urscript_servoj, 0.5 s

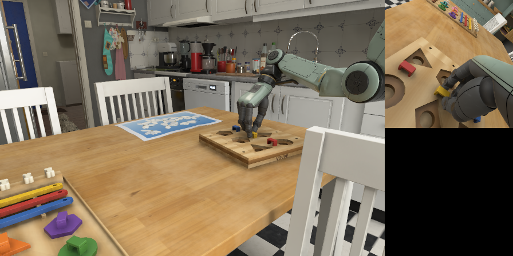R joints 47 19 84 39 -106 -88, 488 -259 55, 0 1 -100, 62 78 1, 0, tips 23 58 144, 35 87 153, 7 62 146, -13 52 67. Torso joints 661. Camera 376 633 321, 34 -90 -28, -94 -35 -2
servoj([0.8221, 0.3298, 1.4663, 0.6802, -1.8455, -1.5404])
rq_move(255)
set_thumb([0.023, 0.058, 0.144])
set_index([0.035, 0.087, 0.153])
set_middle([0.007, 0.062, 0.146])
set_ring([-0.013, 0.052, 0.067])
set_torso([0.661])

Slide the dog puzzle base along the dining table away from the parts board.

servoj([0.8868, 0.3938, 1.3755, 0.6573, -1.8584, -1.6182])
set_thumb([0.022, 0.066, 0.139])
set_index([0.029, 0.057, 0.145])
set_middle([0.007, 0.060, 0.145])
